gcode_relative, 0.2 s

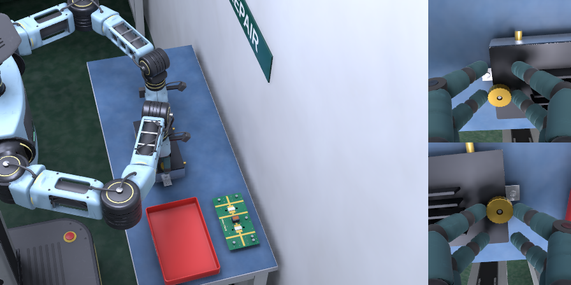R 449 -105 868, 0 0 -100, -7 -100 0, 25, tips 19 -21 131, 19 21 131, -19 20 131, -19 -20 131. L 484 89 867, 0 0 -100, -7 -100 0, 24, tips 19 20 131, 19 -20 131, -19 -21 131, -19 21 131. Base. Camera 254 -1244 2349, 19 61 -77, 96 -26 3

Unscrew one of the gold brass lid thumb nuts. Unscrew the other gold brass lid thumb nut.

T1 G91 G1 X0.0 Y0.0 Z0.0 A0.0 B0.0 C-0.2 S8.9
T1 M100 (thumb) 0.0 1.2 0.0
T1 M100 (index) 0.0 -2.4 -0.9
T1 M100 (middle) 0.0 -2.2 -0.5
T1 M100 (ring) 0.0 2.2 -1.0
T2 G91 G1 X-0.5 Y-0.5 Z-0.6 A0.0 B0.0 C-0.3 S17.9
T2 M100 (thumb) 0.0 -1.0 0.0
T2 M100 (index) 0.0 0.9 0.0
T2 M100 (middle) 0.0 1.2 0.0
T2 M100 (ring) 0.0 -1.2 -0.4
